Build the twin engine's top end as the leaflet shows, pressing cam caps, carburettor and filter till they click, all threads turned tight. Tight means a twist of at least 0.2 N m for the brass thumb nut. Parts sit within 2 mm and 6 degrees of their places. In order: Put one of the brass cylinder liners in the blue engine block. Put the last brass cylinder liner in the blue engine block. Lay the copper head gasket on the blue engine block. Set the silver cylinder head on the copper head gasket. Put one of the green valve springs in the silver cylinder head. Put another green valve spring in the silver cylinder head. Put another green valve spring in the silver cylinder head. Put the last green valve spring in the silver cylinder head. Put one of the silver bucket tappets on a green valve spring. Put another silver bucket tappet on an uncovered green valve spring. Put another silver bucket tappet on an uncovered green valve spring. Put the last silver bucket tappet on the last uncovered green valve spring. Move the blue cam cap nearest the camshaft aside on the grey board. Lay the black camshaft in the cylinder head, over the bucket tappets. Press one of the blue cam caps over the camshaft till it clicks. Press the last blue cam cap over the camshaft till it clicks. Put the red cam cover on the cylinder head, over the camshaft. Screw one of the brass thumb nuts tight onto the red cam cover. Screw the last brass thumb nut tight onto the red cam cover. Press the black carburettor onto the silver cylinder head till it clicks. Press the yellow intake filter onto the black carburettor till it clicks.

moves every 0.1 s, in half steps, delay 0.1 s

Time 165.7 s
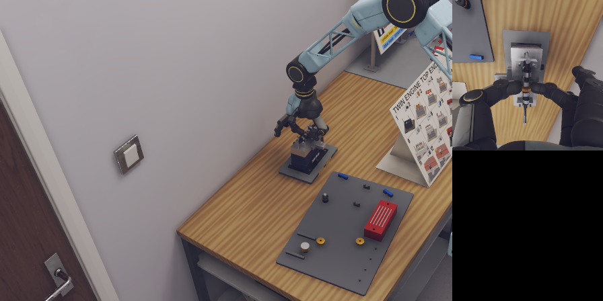C540 R523822641497600502419497558013t500478658i530595676m500515660r470595676e589676583

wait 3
Rt500502499m500496498
Rt500501500m500499500
R501498502t500499500m500501500
hold
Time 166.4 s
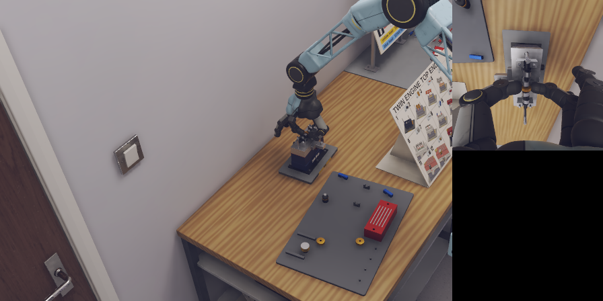C540 R523822641497600502419497558013t500478658i530595676m500515660r470595676e589677583

R500496500t500499500m500501500
R500494500t500499500m500501500
R499488498t500495500i500502499m500505500r500502499
R500480500t500491500i500514493m500509500r500515492
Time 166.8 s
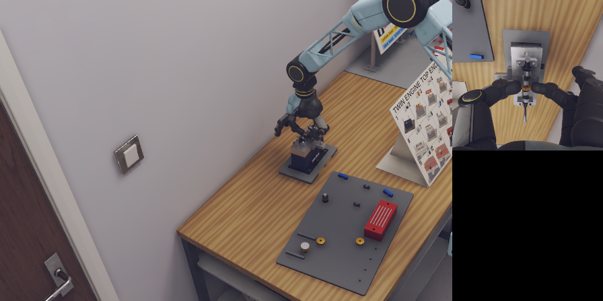C540 R523822642497600502419497558017t500476658i530595676m500516660r470595676e589676582

R502466499t500489501i500520489m500512500r500519489
R503454498t500489502m500512500r500518489
R514456488t500490505i500514490m500512502r500515489
R530466472t500491509i500511491m500511507r500511491
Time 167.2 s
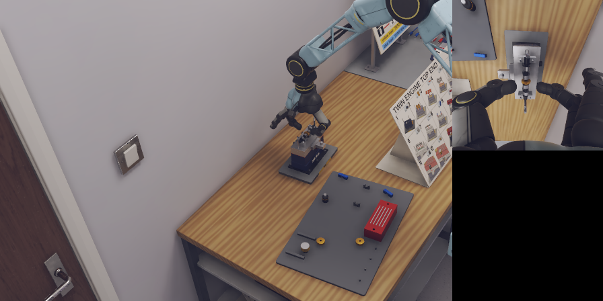C540 R523816641497600502419497558039t500466659i530612667m500528660r470612667e591673581

R563476444499506498500t500495506i500509493r500507494
R593482420499512498500t500499502r500504496
R610492406499516498500t500499500
R611504404497516499500t500500499
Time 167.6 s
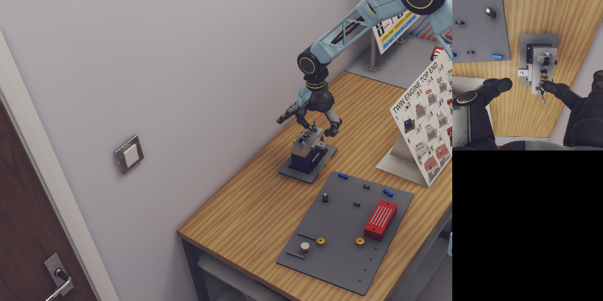C540 R534810632498600502421497561057t500458666i530624657m500539667r470623658e598662573

R609516404496516497500
R610526406496516497500r500501500
R609536407498516497500
R603548410498516497500
